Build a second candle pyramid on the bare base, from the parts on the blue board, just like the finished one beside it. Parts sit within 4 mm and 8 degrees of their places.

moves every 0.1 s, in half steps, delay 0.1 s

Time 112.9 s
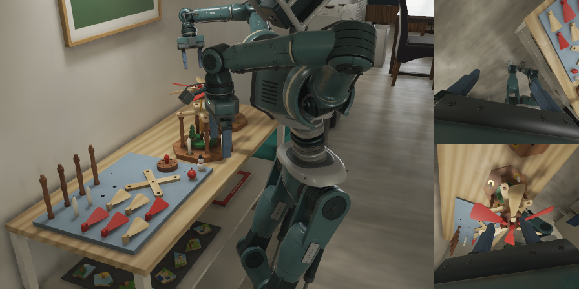C526 R475628710508594467597501525052e540571702 L501620493500600499475500597110e563551454

B527526514
B531531516
B534534518
B536536518
B536535518
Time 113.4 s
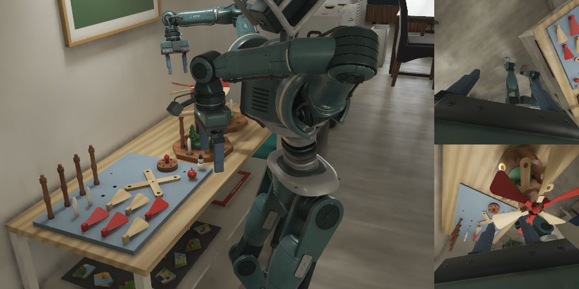C526 R458628688510594468595501530052e524571684 L495620473500600499470500596110e559551438

B533533517
B529529516
B525525513
B519518510
B512511506
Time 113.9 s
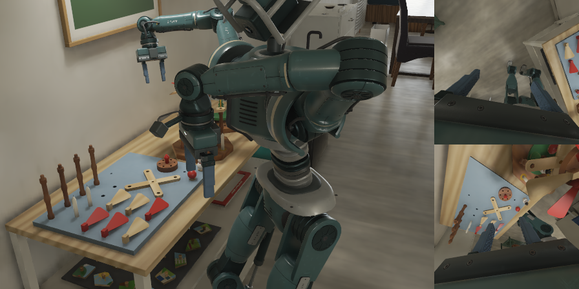C526 R439628661512594469593500536052e505571660 L489620449500600500465500594110e555551417

hold
hold
hold
hold
hold
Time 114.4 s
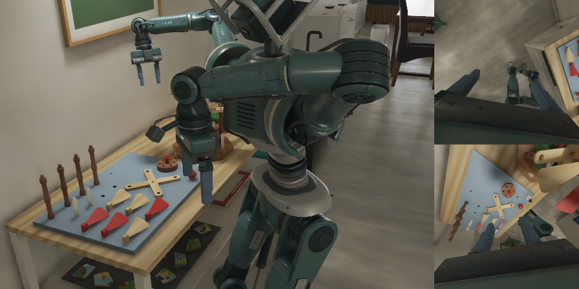C526 R436628657512594469593501537052e502571656 L488620445500600500464500593110e555551414

hold
hold
R516524486500484500500
R532550468500466500500
R546574454500450500500
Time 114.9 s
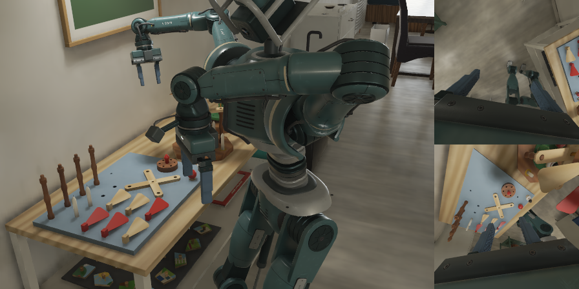C526 R437629655513594469591500541052e503571656 L488620445500600500464500593110e555551414

R556588446500438500500
R561596442500434500500
R561598442500434500500
R561598442500434498500
R559598442498432498500e478518505
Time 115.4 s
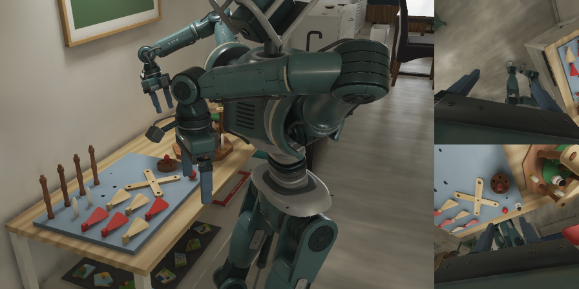C526 R452653641527594481557500582052e505571657 L488620445500600500464500593110e555551414

R557596444498434500500e472526506
R557596444500434500500
R555598445500436500500
R550598449500442500500
R532590468500462500500
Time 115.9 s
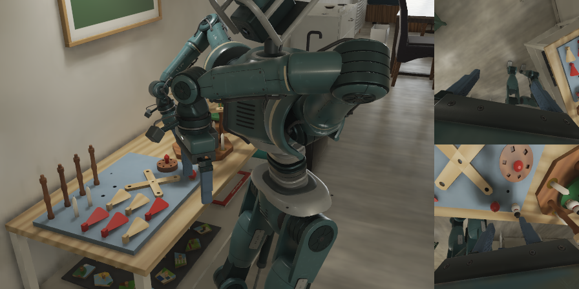C526 R467679627534594500500500600052e496578658 L488620445500600499464500593110e555551414

R516576484500482500500
R506546497
hold
hold
hold
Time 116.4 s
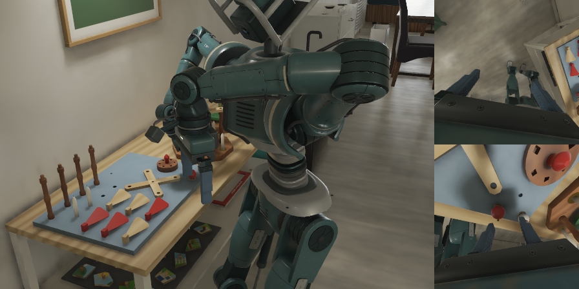C526 R472695622534594506481500598052e487588657 L488620445500600500464500593110e555551414

hold
hold
R504512485
R510526470
R511544474
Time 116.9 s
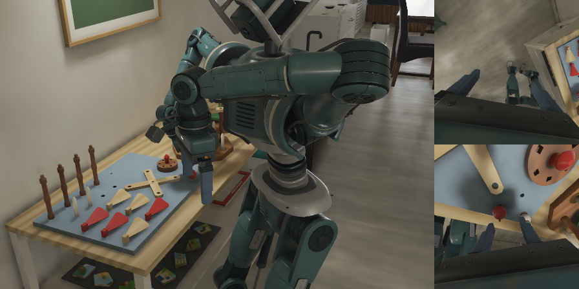C526 R473696620534594506482500598052e486589657 L488620445500600500464500593110e555551414

R506554487
R504552498
R500540500
R500522500
R500508498500500500460
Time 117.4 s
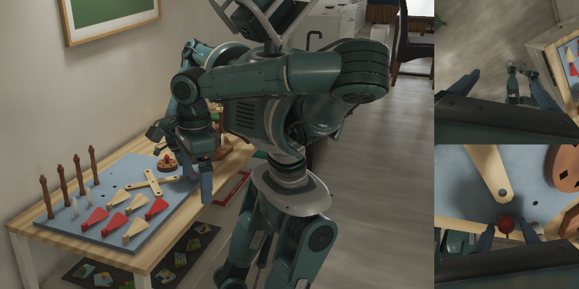C526 R474708618534594506482500598052e481598655 L488620445500600500464500593110e555551414

R500500500500500500460
R500498500500500500460
R500498500500500502463
R498500500
R500500500500500500500
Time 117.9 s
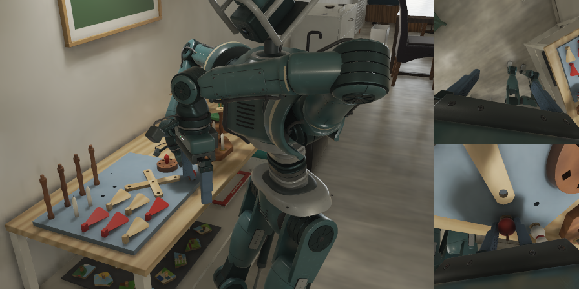C526 R474708618533594506482500598033e481599655 L488620445500600500464500593110e555551414

R498496502
R498476502500498500500
R493450505500494500500
R478422519500478500500
R462406537500460500500
